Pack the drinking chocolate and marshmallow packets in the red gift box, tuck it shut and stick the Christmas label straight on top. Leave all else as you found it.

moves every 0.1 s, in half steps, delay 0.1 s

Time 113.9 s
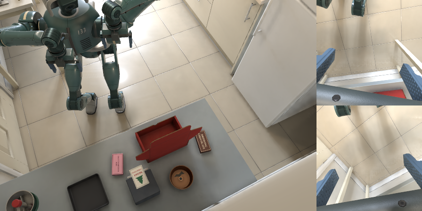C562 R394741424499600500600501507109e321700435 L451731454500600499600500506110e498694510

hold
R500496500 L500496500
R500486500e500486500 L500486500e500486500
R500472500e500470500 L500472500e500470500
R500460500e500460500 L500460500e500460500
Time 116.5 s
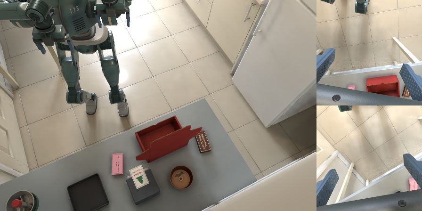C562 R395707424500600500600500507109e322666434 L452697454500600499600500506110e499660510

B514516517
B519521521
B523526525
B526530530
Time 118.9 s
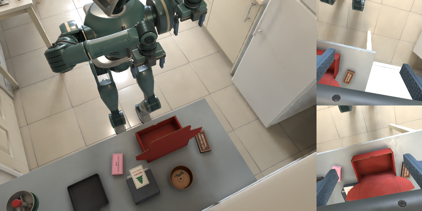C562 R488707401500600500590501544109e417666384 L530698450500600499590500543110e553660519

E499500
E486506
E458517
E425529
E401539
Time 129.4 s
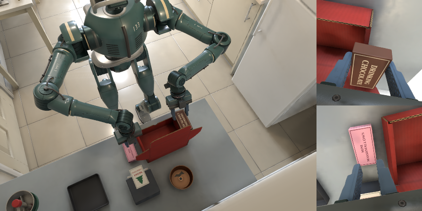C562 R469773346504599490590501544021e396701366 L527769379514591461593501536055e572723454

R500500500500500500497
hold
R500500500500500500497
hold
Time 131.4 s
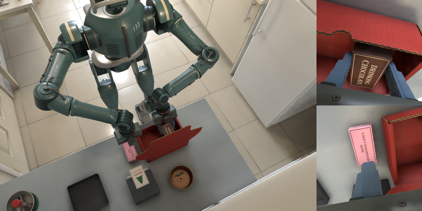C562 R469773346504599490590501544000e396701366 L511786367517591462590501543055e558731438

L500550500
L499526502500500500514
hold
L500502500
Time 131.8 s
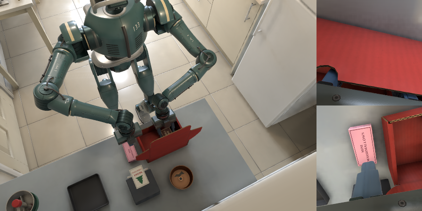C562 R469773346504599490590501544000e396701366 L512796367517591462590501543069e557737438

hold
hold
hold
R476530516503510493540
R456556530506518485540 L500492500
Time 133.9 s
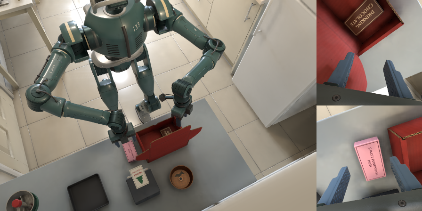C562 R463781350510599493593493536068e387705367 L528755369507598482543513589048e563719441

L527470498506468513497
L526472495505466515500
L527476491505466515497
L526482489506468513500
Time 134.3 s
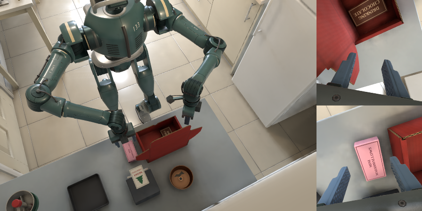C562 R463781350510599493593493536068e387705367 L533750368501599487521513597042e563717441

L524484488506468513497
L524486484506468513500
L524488482506468513497
L523492479505468515500
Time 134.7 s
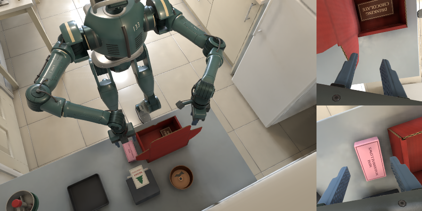C562 R463781350510599493593493536068e387705367 L539746364492599491493508599036e561715439

L524494477505468515497
L524494477506468513500
L522494476506468513500
L521494478504470512500
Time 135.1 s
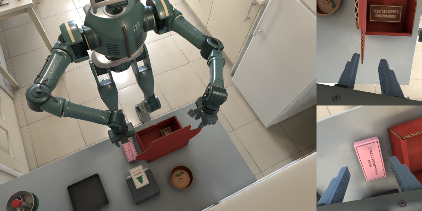C562 R463781350510599493593493536068e387705367 L544745360484598492471503596033e559714436

L514496486502480507500
hold
L500500500500500500497
L500500500
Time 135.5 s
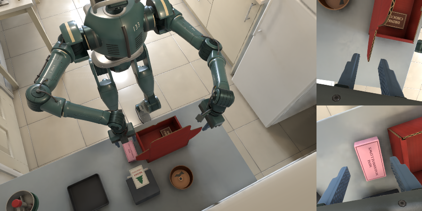C562 R463781350510599493593493536068e387705367 L546744358480598492460499592030e557713434

hold
hold
hold
R510526480
R520554465500498500500
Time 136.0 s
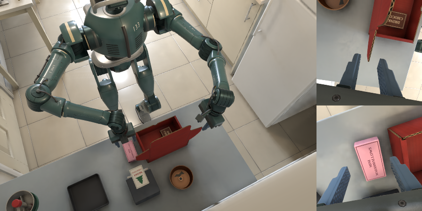C562 R463781350510599493593493536068e387705367 L546744358480598492460499592030e556713434

R518566471
R510562485
R503548493
R501534498
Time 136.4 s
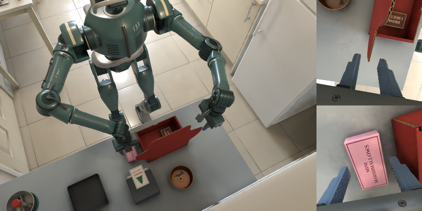C562 R467795344510599493593493537068e393712365 L546744358480598492460500592030e556713434

R500518500
hold
hold
R500500500500500500497
hold
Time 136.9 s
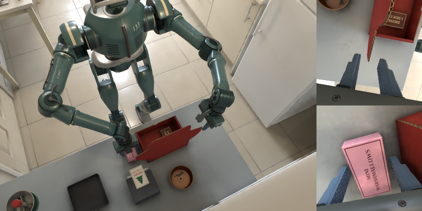C562 R467798344510599493593493537068e394715365 L546744358480598492460499592030e556713434

hold
R500500500500498500497
hold
R500500500500500500497
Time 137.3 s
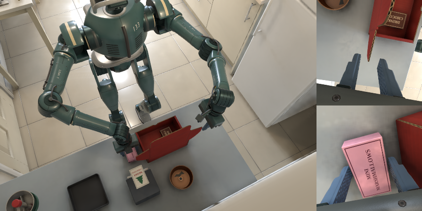C562 R467798344510599493592494538062e394715365 L546744358480598492460499592030e556713434

hold
R500500500500500500497
hold
R500500500500500500497
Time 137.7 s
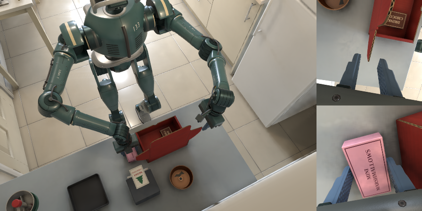C562 R467798344510599493592493538056e394715365 L546744358480598492460499592030e556713434

hold
R500500500500500500497
hold
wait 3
R499470502
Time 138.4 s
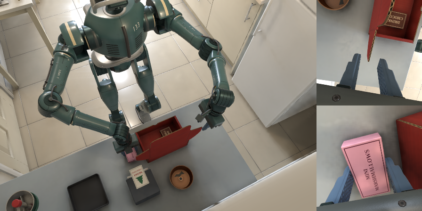C562 R467798344510599493592493538051e394715365 L546744358480598492460499592030e556713434

R499440504e486462503
R495420513
R491418522
R498422527500498500500
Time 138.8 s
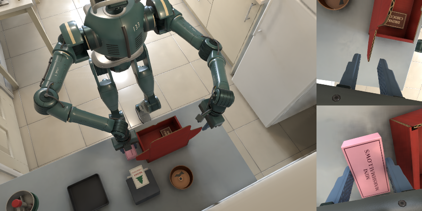C562 R466785346510599493592493538051e390706366 L546744358480598492460499592030e556713434

R512434529500496500500
R543456521
R570482513500496500500
R590500507500496500500
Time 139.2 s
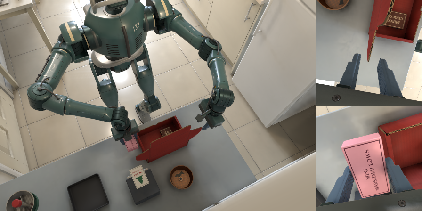C562 R469773351510599492592493540051e391702366 L546744358480598492460500592030e556713434

R598508507500496500500e601504499
R602508504500496500500
R595508503500496500500
R557506503
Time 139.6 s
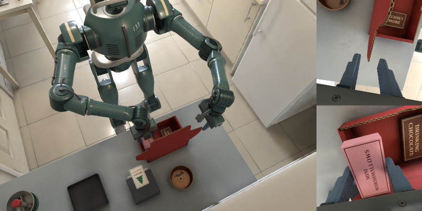C562 R490774352510599493590494543051e412703366 L546744358480598492460500592030e556713434

R519502501
R501500498
hold
R500506500
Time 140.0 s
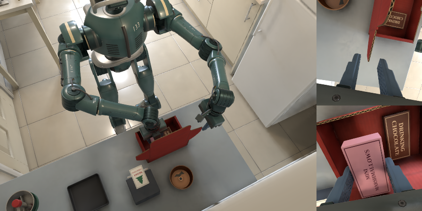C562 R498775353510599493590494543051e419705367 L546744358480598492460499592030e556713434

R500538500
R499574497
R501590498
R500584500
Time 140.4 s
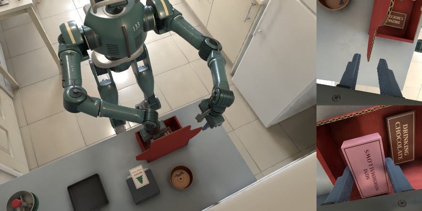C562 R498786353510599493590494543051e421712367 L546744358480598492460499592030e556713434

R499560502
R500534500500498500514
R500514500
hold
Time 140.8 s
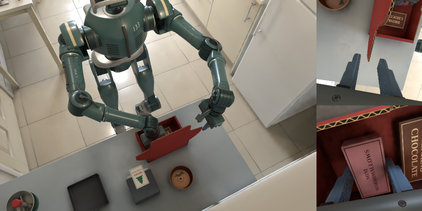C562 R498797353510599494590494544055e422717368 L546744358480598492460499592030e556713434

hold
hold
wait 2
R500494500
R500458500
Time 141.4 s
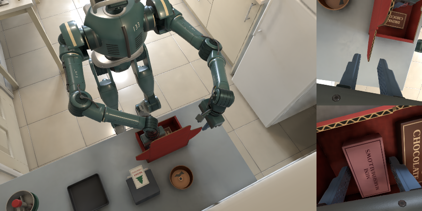C562 R498797353510599494590494544065e422717368 L546744358480598492460499592030e556713434

R500420500500502500497
R498406499
R494414498502504501497e487448501
R487430495504518500500
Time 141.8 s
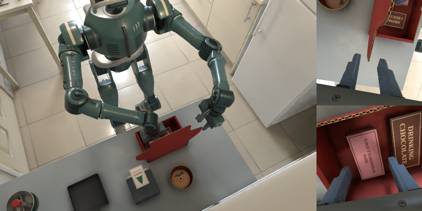C562 R497781353510599493590493543059e419707367 L546744358480598492460499592030e556713434

R478448496507530498497
R472458493509536499500
R469462490509536499497
R471462493509536499500
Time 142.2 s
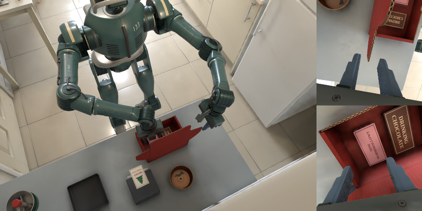C562 R493771352510599496596491525056e415702367 L546744358480598492460499592030e556713434

R471462493509536499497
R471460491509538499500
R471462491508536501497
R471462491508536501500
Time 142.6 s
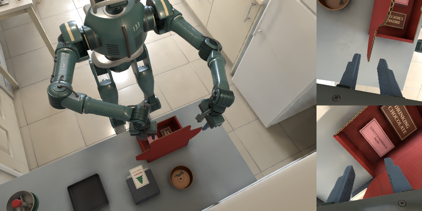C562 R487762350510599499599490497050e408698367 L546744358480598492460499592030e556713434

R473464492509536499497
R477466487509536499500
R481470484509536499497
R485472479507536498500
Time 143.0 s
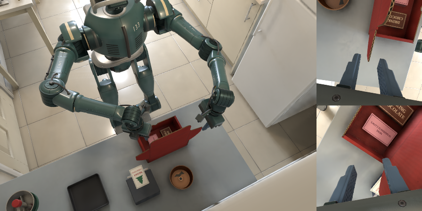C562 R481754348511599503595491469044e403695367 L546744358480598492460499592030e556713434

R486476475507536498497
R489480472509536499500e501490503
R495484468509538499497
R501486464509536499500
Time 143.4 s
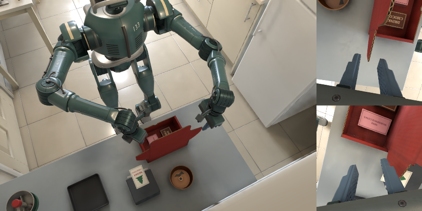C562 R478748342513599506581493441035e402693368 L546744358480598492460499592030e556713434

R503488460509536499497
R505492459507536498500
R505492459506536500497
R506492457508536501500
